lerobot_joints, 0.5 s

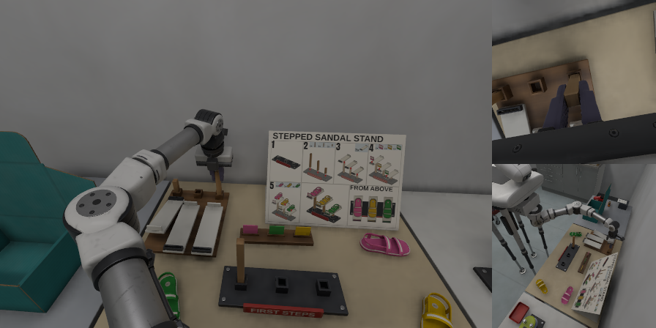R joints -46 98 90 70 86 81 -21, 901 108 108, 20 -2 -98, -6 -100 1, 16. Torso joints 580. Base. Camera 259 1 590, 83 1 -56, 2 -100 0
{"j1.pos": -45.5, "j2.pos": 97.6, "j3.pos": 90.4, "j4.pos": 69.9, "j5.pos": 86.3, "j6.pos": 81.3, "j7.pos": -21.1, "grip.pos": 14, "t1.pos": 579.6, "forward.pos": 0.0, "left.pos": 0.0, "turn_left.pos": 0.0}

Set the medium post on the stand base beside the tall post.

{"j1.pos": -45.7, "j2.pos": 99.7, "j3.pos": 89.0, "j4.pos": 69.8, "j5.pos": 84.8, "j6.pos": 83.2, "j7.pos": -21.1, "grip.pos": 0, "t1.pos": 579.6, "forward.pos": -0.2, "left.pos": -0.1, "turn_left.pos": 0.0}
